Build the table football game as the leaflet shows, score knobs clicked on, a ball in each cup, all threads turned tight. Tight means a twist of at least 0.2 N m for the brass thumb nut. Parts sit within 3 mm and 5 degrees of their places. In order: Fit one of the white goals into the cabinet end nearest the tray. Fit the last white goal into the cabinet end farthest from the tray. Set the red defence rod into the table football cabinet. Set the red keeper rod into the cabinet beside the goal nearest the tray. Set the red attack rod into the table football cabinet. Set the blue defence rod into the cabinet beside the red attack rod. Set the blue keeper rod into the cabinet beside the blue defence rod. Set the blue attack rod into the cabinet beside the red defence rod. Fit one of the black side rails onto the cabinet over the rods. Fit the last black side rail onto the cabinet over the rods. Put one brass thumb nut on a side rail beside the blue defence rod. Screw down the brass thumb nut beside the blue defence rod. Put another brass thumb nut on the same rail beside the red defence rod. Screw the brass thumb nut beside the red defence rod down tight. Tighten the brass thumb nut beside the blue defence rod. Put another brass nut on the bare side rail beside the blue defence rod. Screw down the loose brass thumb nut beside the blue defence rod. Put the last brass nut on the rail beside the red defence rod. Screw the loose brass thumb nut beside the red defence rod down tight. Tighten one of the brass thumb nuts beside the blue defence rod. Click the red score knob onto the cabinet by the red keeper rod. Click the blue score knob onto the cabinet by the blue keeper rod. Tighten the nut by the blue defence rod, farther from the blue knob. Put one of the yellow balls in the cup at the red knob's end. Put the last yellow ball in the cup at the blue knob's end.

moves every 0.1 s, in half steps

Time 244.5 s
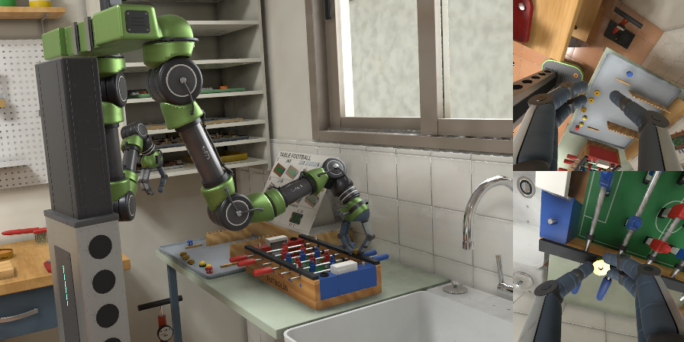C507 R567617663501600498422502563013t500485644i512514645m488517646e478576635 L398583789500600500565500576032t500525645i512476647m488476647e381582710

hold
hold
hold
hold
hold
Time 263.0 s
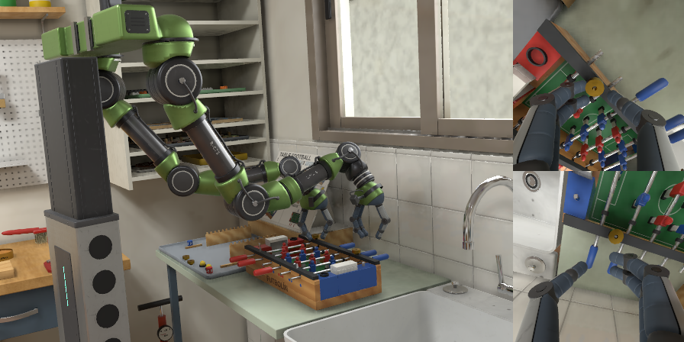C507 R578607664500600500423500563031t500475646i512524646m488524647e489571639 L543616711503600500596497471026t500521646i512476648m488480647e438563711

L488500547i500505498
L460498481
L458500420
L478496406
L507498452i500499501
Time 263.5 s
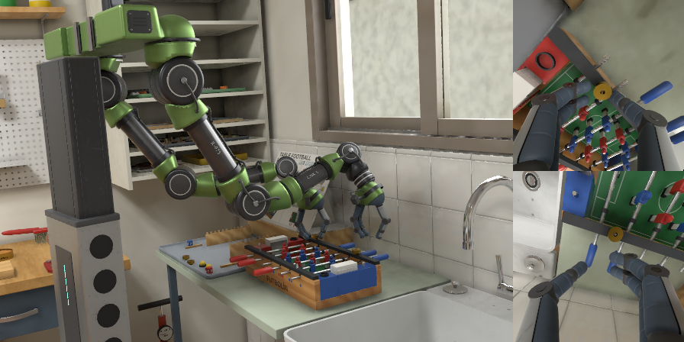C507 R579607665500600500423500563031t500475646i512524646m488524647e489571639 L539617709503600499595497471025t500523646i512481646m488480647e434566709

L532496522
L535498581
L519500597
L486500549i500506498
L463498481i500502499
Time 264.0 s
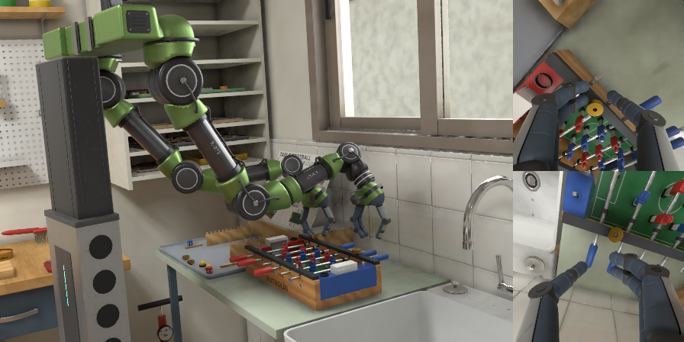C507 R579607665500600500423500563031t500475646i512524646m488524647e489571639 L544617719503600499596497471025t500521646i512479647m488479647e439562714

L458498420
L478496406
L507498452
L532498522
L535498581
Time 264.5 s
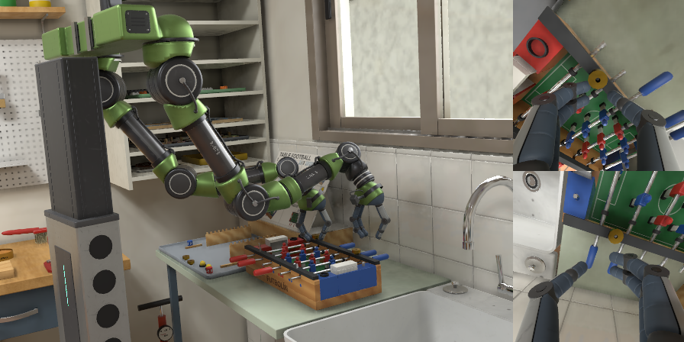C507 R578606664500600500423500563031t500475646i512524646m488524647e489571639 L541616707503600499595497470025t500521646i512479647m488480647e436564709

L519498597
L486500549i500505499
L462498480
L458500420
L478494406
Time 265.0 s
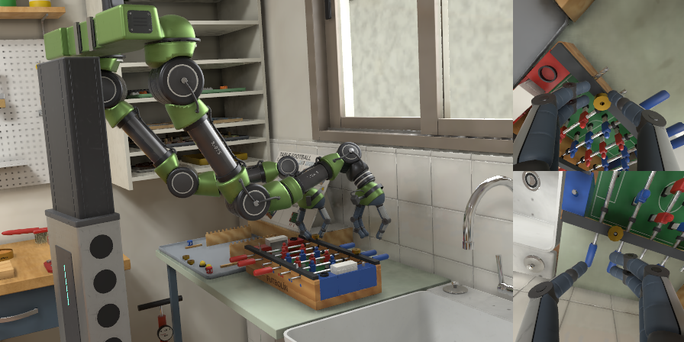C507 R579607665500600500423500563031t500475646i512524646m488524647e489571639 L540617713504600499596496471027t500524646i512480647m488480647e434566711

L507498452
L532498522
L535498581
L519500597
L488500547
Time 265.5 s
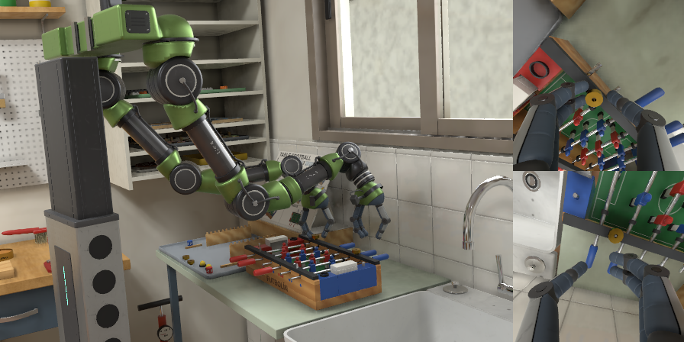C507 R578607665500600500423500563031t500475646i512524646m488524647e489571639 L543617716503600499596497471026t500521646i512479647m488477647e439562713

L463498481
L458498420
L478494406
L505498454
L531498524
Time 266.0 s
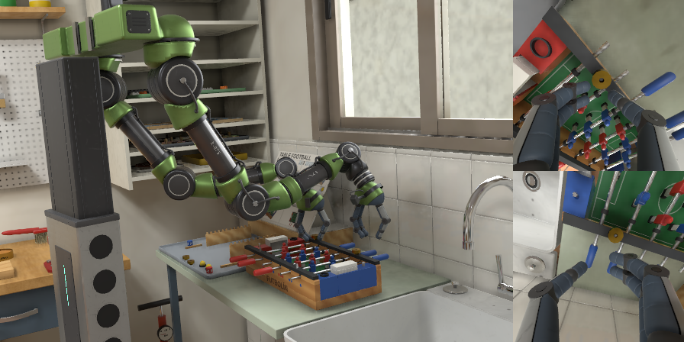C507 R578607665500600500423500563031t500475646i512524646m488524647e489571639 L539616706503600500595497470024t500522646i512480647m488480647e434566709

L535498581
L519500597
L488500547i500505499
L462498480
L458498420i500501500
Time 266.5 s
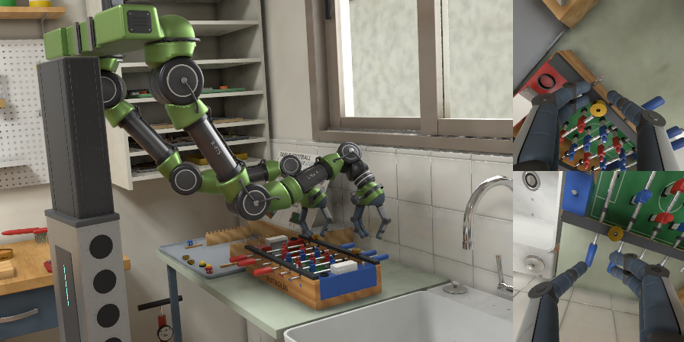C507 R579607666500600500423500563031t500475646i512524646m488524647e489571639 L542617717503600499596497471024t500521646i512480647m488480647e436564713

L478496406
L507498452
L532498522
L535498581
L519500597i500501500
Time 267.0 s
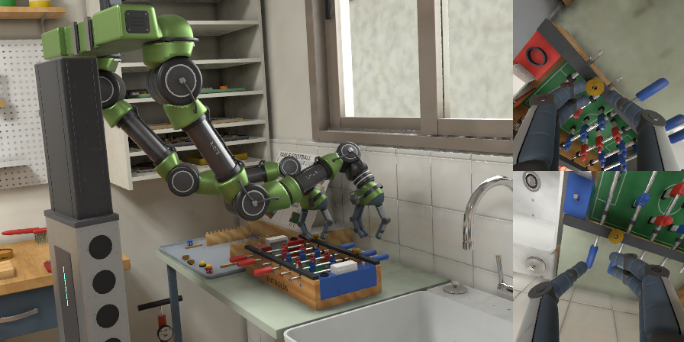C507 R578607664500600500423500563031t500475646i512524646m488524647e489571639 L543617711503600500596497471026t500521646i512476648m488480647e438563711

L488500547i500505499
L463498481
L459498422
L476496407
L499498456
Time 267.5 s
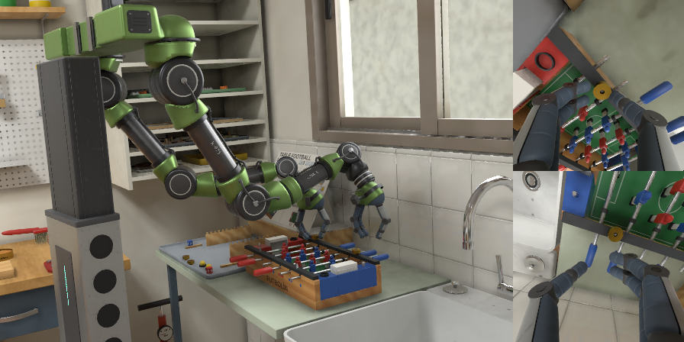C507 R579607665500600500423500563031t500475646i512524646m488524647e489571639 L539617709503600499595497471025t500523646i512480647m488480647e434566709

L515500521
L519500547
L510500536
L503498513
hold
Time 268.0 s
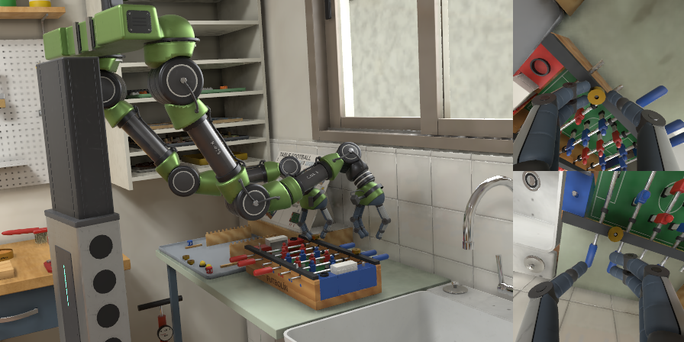C507 R579607665500600500423500563031t500475646i512524646m488524647e489571639 L542617713503600499596497471024t500521646i512480647m488480647e437564711

hold
hold
hold
hold
hold
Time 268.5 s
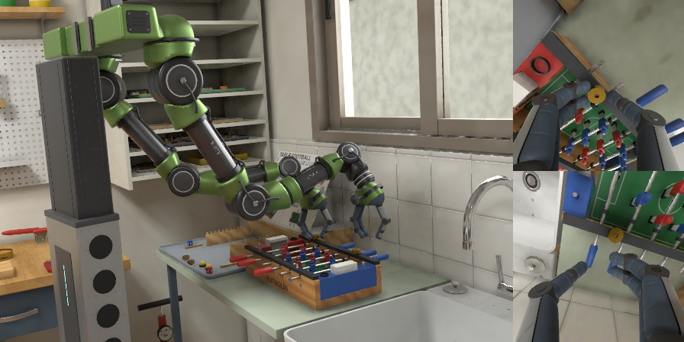C507 R579607665500600500423500563031t500475646i512524646m488524647e489571639 L542617712503600499595497470024t500521646i512480647m488480647e437564711

hold
hold
hold
hold
L504496499
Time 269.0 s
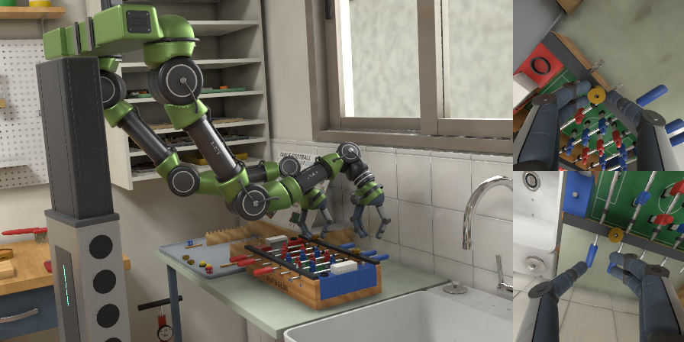C507 R578607665500600500423500563031t500475646i512524646m488524647e489571639 L542617712503600499595497470024t500521646i512480647m488480647e437564711

L513496502
L513496534
L505498559
L483498536500506500500
L460500481500512500500m500505499
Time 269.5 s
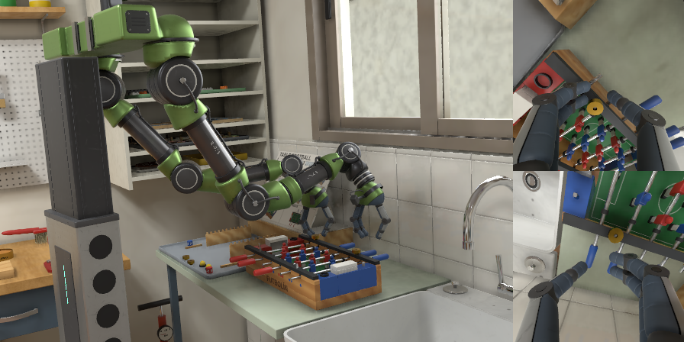C507 R578607665500600500423500563031t500475646i512524646m488524647e489571639 L543617718503600499595497470024t500521646i512480647m488479647e439562714

L456500427500518500500m500502500
L473496410502518499500
L502498451500518500500m500499500
L534496515500518500500m500499500
L544498573500518500500
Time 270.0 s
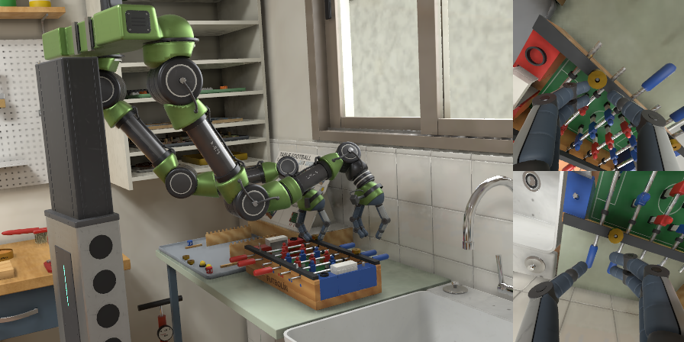C507 R578606664500600500423500563031t500475646i512524646m488524647e489571639 L541617707503600499591497458025t500521646i512478647m488480647e437564710

L535498591500518500500
L496500551499518498500
L459498493499518498500m500504499
L440500433500520500500
L452496412500520500500
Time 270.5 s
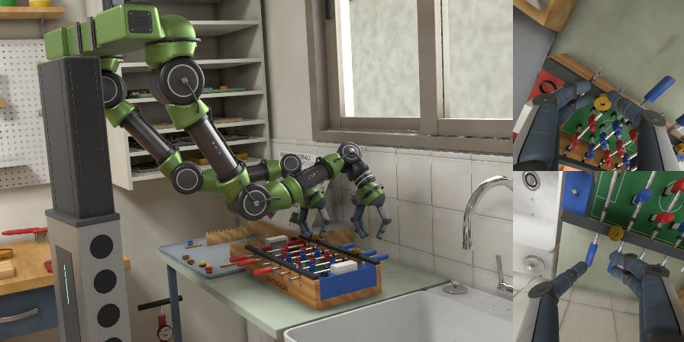C507 R579607665500600500423500563031t500475646i512524646m488524647e489571639 L541617714503600499584496446027t500525646i512480647m488480647e437564714

L491498450500520500500
L536496509500518500500
L559498563500518500500
L556498581500514500500
L518500540499494498500
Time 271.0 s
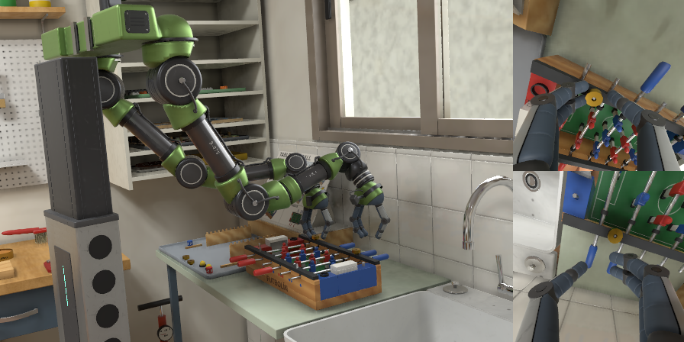C507 R578607665500600500423500563031t500475646i512524646m488524647e489571639 L545617715502600499576498435026t500521646i512479647m488477647e444557715

L480498486499470498500
L462500462500448500500
L470496471500434500500
L485498486500426500500
L496498498500428497500
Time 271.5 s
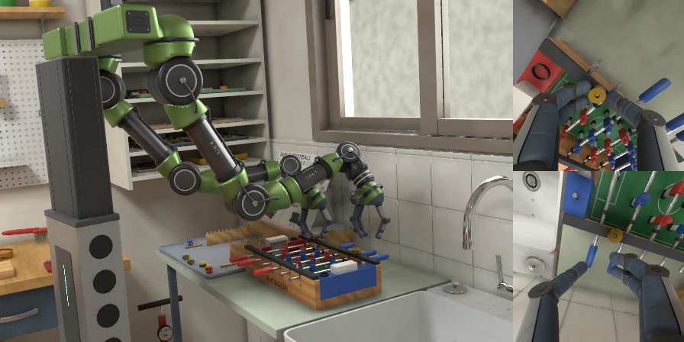C507 R578606665500600500423500563031t500475646i512524646m488524647e489571639 L542617712502600499594497466024t500521646i512480647m488479647e437563711

L500500503500450497500
L500500503502474499500
hold
L497498500500498500500
hold
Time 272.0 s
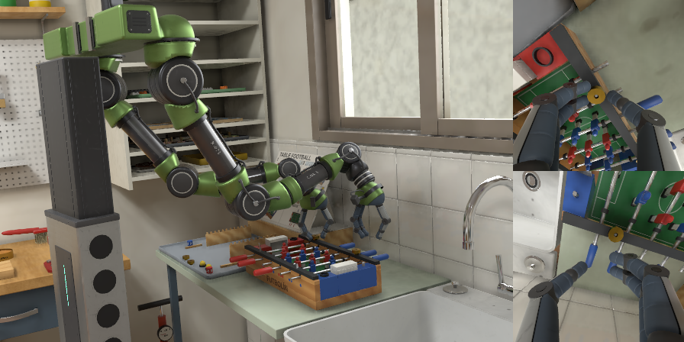C507 R579607665500600500423500563031t500475646i512524646m488524647e489571639 L542617712503600500599497487024t500521646i512480647m488480647e436565710

hold
hold
hold
hold
hold
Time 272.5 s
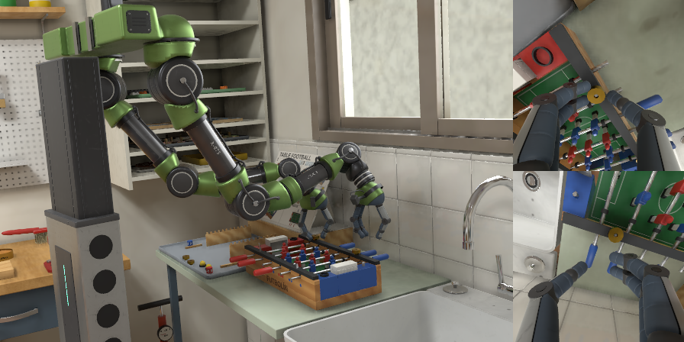C507 R579607665500600500423500563031t500475646i512524646m488524647e489571639 L542617712503600500599497487024t500521646i512480647m488480647e436564710

hold
hold
hold
Lt500498500i500502500m500502500
Lt500495500i500505500m500505500
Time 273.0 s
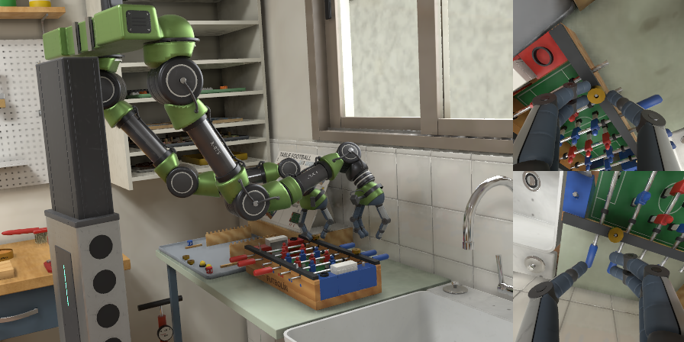C507 R579607665500600500423500563031t500475646i512524646m488524647e489571639 L542617712503600500599497487023t500521646i512481647m488480647e436564710

Lt500495500i500505500m500501500
Lt500499500i500501500m500501500
L497498500t500492496i500507497m500508497
Lt500483492i500514494m500515494
hold
